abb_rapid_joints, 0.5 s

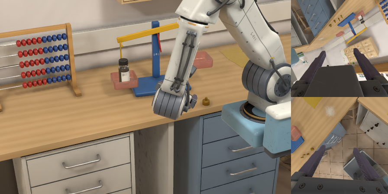R joints 10 -16 135 0 39 -136, 583 -240 363, 36 -7 -93, -77 -59 -26, 80. L joints 99 26 135 46 83 -8, 429 368 307, 80 -49 -34, 60 71 36, 80. Torso joints 775. Camera -648 896 916, 82 -33 -46, -38 -93 -2
T_ROB_R: MoveAbsJ [10.3,-15.6,134.9,0.0,38.9,-135.6], vmax, fine, tool0;
T_ROB_R: g_MoveTo 80.0;
T_ROB_L: MoveAbsJ [98.6,26.3,134.5,46.2,82.9,-8.3], vmax, fine, tool0;
T_ROB_L: g_MoveTo 80.0;
Set_torso [774.6];

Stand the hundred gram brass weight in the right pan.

T_ROB_R: MoveAbsJ [10.3,-15.5,134.9,0.0,38.8,-135.6], vmax, fine, tool0;
T_ROB_L: MoveAbsJ [90.6,24.5,133.6,44.2,79.6,-7.6], vmax, fine, tool0;
T_ROB_L: g_MoveTo 77.0;
